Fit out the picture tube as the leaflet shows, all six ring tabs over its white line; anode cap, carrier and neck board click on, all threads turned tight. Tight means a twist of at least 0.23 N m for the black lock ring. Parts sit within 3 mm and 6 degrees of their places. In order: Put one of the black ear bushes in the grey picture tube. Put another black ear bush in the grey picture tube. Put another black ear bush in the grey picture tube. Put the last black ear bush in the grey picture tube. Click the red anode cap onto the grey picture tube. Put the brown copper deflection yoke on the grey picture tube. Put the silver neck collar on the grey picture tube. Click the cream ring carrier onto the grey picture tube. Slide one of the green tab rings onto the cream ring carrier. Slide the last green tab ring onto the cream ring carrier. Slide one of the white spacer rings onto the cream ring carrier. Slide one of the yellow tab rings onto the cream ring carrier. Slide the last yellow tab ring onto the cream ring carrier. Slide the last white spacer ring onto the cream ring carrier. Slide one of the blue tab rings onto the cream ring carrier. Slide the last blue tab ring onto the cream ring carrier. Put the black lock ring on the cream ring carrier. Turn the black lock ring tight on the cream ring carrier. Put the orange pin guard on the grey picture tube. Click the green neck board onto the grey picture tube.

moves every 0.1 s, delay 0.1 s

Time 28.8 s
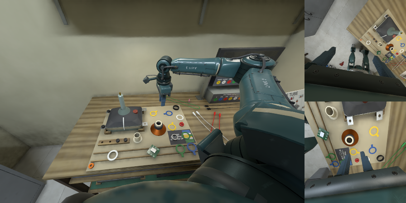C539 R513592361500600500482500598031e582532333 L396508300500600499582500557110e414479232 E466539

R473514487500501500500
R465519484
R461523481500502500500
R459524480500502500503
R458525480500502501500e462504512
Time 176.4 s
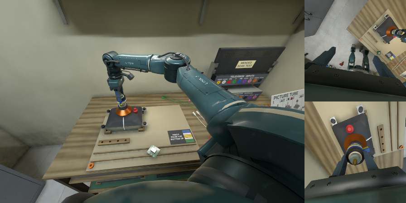C539 R453590371500600500500500400047e521533339 L396507300500600499582500557110e414479232 E466539

hold
hold
R500500500500500500514
hold
hold
hold
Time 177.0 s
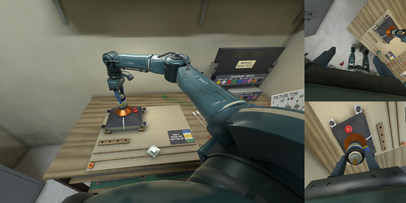C539 R453590371500600500493500400053e521533339 L396507300500600499582500557110e414479232 E466539

R500500500500493500500
R500499500500480500500
R500499500500466500500
R500499500500455500500
R500500500500449500500
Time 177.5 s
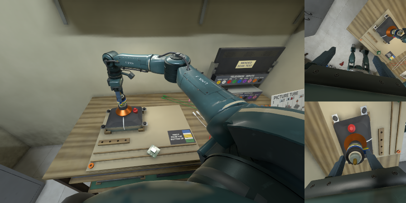C539 R453590371500600500519500402061e521533339 L396507300500600499582500557110e414479232 E466539

R500500500500446500500
R500501500500446499500
R500500500500446499500
R500500500500446500500
R500500500500446500500
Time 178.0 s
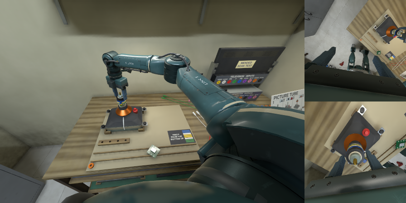C539 R453590371501600500591499458061e521534339 L396507300500600499582500557110e414479232 E466539

R500501500500447500500
R500500500500447500500
R500500500500446500500e500496500
R500500500500446500500
R500499500500446499500
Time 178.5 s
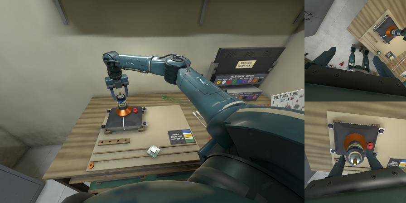C539 R453590371500600500587500550061e521534340 L396507300500600499582500557110e414479232 E466539

R500500500500446499500
R500500500500446500500
R500500500500447500500
R500500500500447500500
R500500500500446500500
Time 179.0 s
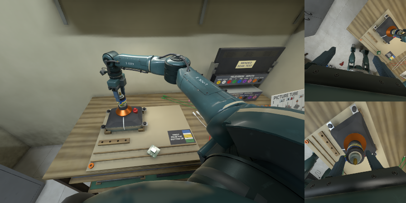C539 R453590371500600500508500600061e521534340 L396507300500600499582500557110e414479232 E466539

R500500500500446500500
R500500500500446499500
R500500500500446499500
R500500500500446500500
R500500500500447500500
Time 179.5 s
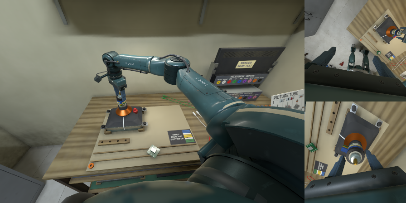C539 R453590371500600500423500563061e521535340 L396507300500600499582500557110e414479232 E466539

R500500500500447500500
R499500500500446499500
R500500500500446499500
R500500500500450500500
R501500500500458500500
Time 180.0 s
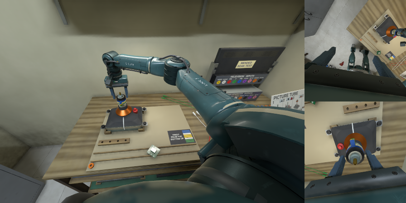C539 R452590371500600500404500473061e521536340 L396507300500600499582500557110e414479232 E466539

R500501500500471500500
R500501500500486499500
hold
hold
R500499500500501500460
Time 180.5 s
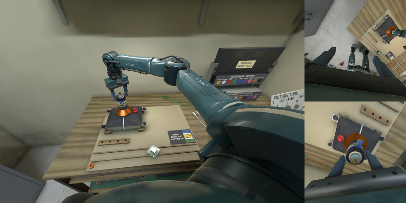C539 R453590371500600500424500434061e521536340 L396507300500600499582500557110e414479232 E466539

R500499500500500500460
R500500500500500500460
R500500500500500500460
R500500500500500500490
R500500500500500500490
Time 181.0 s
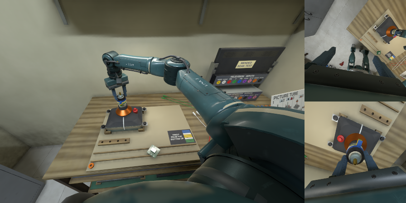C539 R453590371500600500424500435047e521536340 L396507300500600499582500557110e414479232 E466539

R500500500500508500490
R500500500500521500500
R500500500500534501500
R500500500500545501500
R500500500500552501500
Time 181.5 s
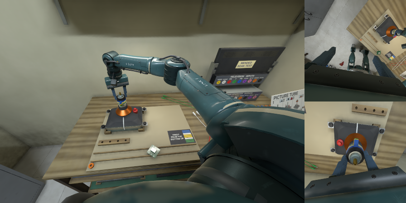C539 R453590371500600500407500464047e521536340 L396507300500600499582500557110e414479232 E466539

R500500500500554500500
R500500500500554500500
R500500500501554501500
R500500500501554501500e500496501
R500500500500554500500
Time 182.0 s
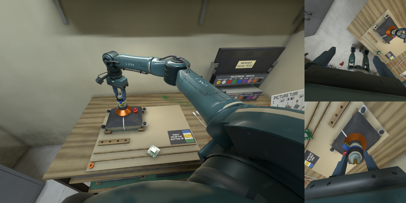C539 R453590371500600500417500556047e521536340 L396507300500600499582500557110e414479232 E466539

R500500500500554500500
R500500500501554500500
R500500500501554500500
R500500500500554500500
R500500500500554500500
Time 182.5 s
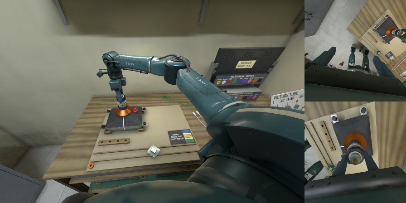C539 R453590371500600500490500599047e521535340 L396507300500600499582500557110e414479232 E466539

R500500500500554500500
R500500500500553500500
R500500500500554500500
R500500500500554500500
R500500500500554500500
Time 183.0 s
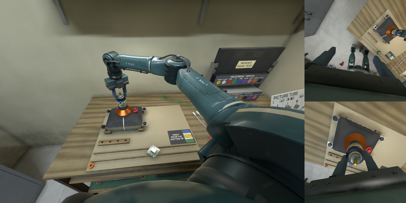C539 R453590371500600500582500557047e521535340 L396507300500600499582500557110e414479232 E466539

R500500500500554500500e500494499
R500500500500554500500
R500500500500554500500
R500500500500554500500
R500500500500554500500
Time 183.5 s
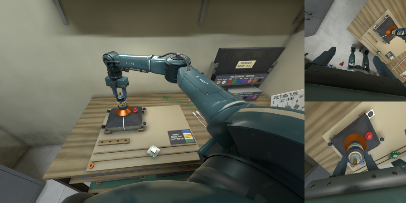C539 R453590371500600500594500465047e521533340 L396507300500600499582500557110e414479232 E466539

R500500500500554500500
R500500500500554500500
R500500500500554500500
R500500500500550500500
R500500500500542500500
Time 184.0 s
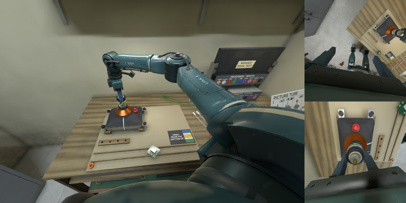C539 R453590371500600501525500403047e521533339 L396507300500600499582500557110e414479232 E466539

R500500500500529500500
R500500500500514500500
hold
hold
R500500500500500500514
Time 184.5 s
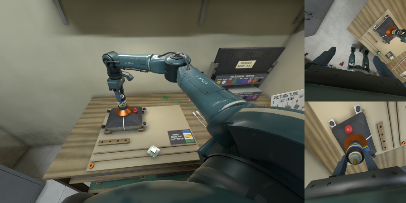C539 R453591371500600501491501400047e521532339 L396507300500600499582500557110e414479232 E466539

hold
hold
hold
R500500500500498500500
R500500500500486500500
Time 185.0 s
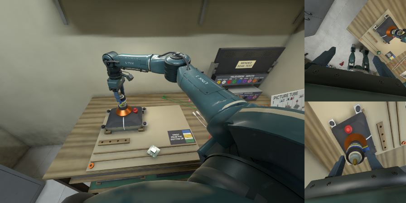C539 R453590371500600501491501400061e521532339 L396507300500600499582500557110e414479232 E466539

R500500500500472500500
R500501500499460500500
R500501500500452499500
R500500500500447499500
R500499500500446500500
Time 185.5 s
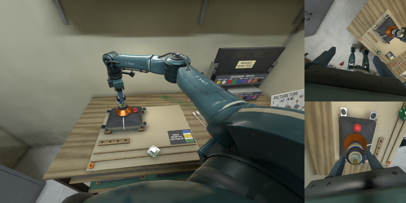C539 R453591371500600500551500414061e521533339 L396507300500600499582500557110e414479232 E466539

R500500500500446500500
R500501500500446500500
R500500500500446499500
R500500500500447499500
R500500500500447500500
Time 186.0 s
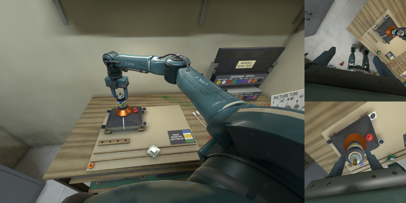C539 R453590371500600500600500494061e521534340 L396507300500600499582500557110e414479232 E466539

R500500500500446500500
R500500501500446500500
R500500500500446499500
R500500500500446499500
R500500500500446500500
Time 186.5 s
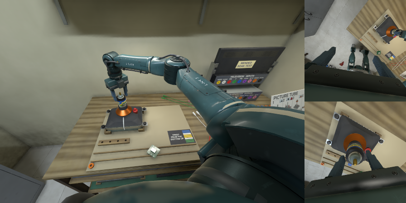C539 R453591371501600500562500578061e521535340 L396507300500600499582500557110e414479232 E466539

R500500500500447500500
R500500500500447500500
R500500500500446500500
R500500500500446499500
R500500500500446499500
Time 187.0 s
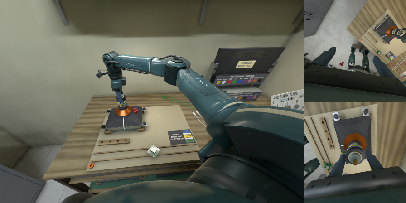C539 R453591371500600500471500596061e521536340 L396507300500600499582500557110e414479232 E466539

R500500500500446500500
R500500500500446500500
R500500500500447499500
R500500500500447499500
R500500500500446499500
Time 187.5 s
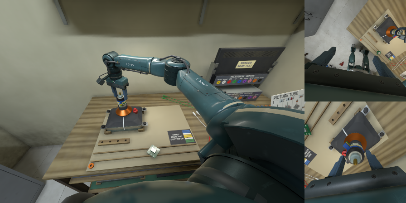C539 R453591371500600500405500532061e521536340 L396507300500600499582500557110e414479232 E466539

R500500500500446500500
R500500500500447500500
R500500500500454499500
R500500500500464499500
R500500500500479500500
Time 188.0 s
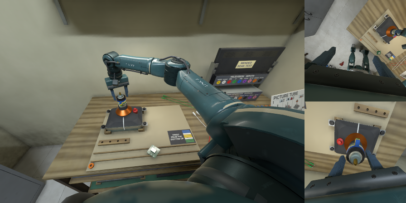C539 R453591371500600501416501446061e521537340 L396507300500600499582500557110e414479232 E466539

R500500500
hold
R499500500500500500460
R500500500500500500460
R500500500500500500460
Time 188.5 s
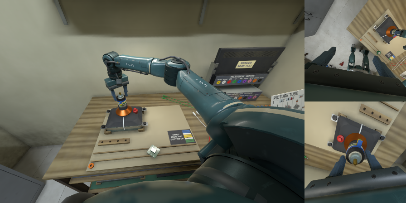C539 R452591371500600501423500436054e521537340 L396507300500600499582500557110e414479232 E466539

R500500500500500500460
R500500500500500500490
R500500500500500500490
R500500500500502500490
R500500500500514500500
R500500500500528500500
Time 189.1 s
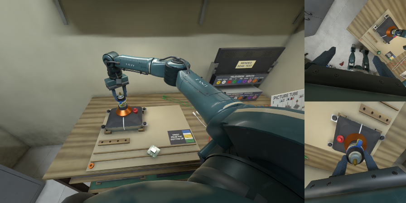C539 R452591371500600501422500438047e521537340 L396507300500600499582500557110e414479232 E466539

R500500500500540500500e500496499
R500500500500548500500
R500500500500553500500
R500500500500554501500
R500500500500554501500
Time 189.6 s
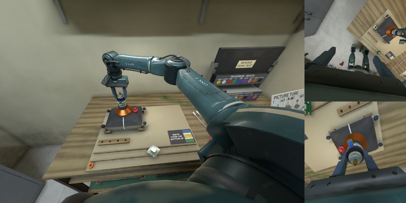C539 R453590371500600501401500512047e521535340 L396507300500600499582500557110e414479232 E466539

R500500500500554501500
R500500500500554501500
R500500500500554501500
R500500500500553501500
R500500500500553501500
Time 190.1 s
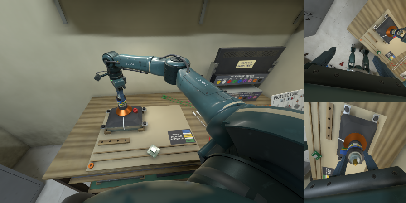C539 R453590371501600500445500584047e521535340 L396507300500600499582500557110e414479232 E466539

R500500500500554501500
R500500500500554501500
R500500500500554501500
R500500500500554501500
R500500500500554501500e501494500
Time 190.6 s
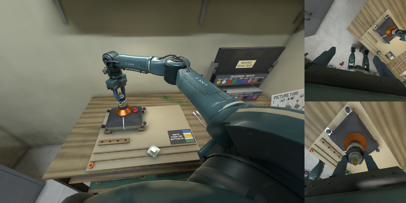C539 R453590371501600500537500593047e521535340 L396507300500600499582500557110e414479232 E466539

R500500500501554501500
R500500501501554500500
R500500501500553500500
R500500501501553500500
R500500501501554500500
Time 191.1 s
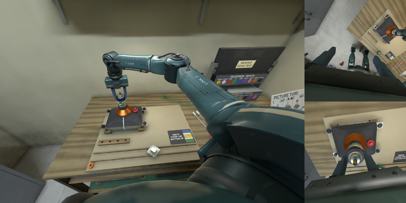C539 R453590371500600500599500514047e521533340 L396507300500600499582500557110e414479232 E466539

R500500501500554500500
R500500501500554500500
R500500501501554500500
R500500501501554500500
R500500500500554500500
